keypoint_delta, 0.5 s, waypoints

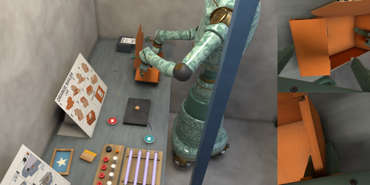R 96 1146 1655, -32 95 5, 17 0 98, 9. L 54 1018 1375, 1 82 57, 45 -52 73, 108. Base. Camera 1968, 0 67 74, 100 -1 0

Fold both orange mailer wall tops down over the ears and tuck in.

R502505500498498510495498492 L504519493462480517506500511 B500500500
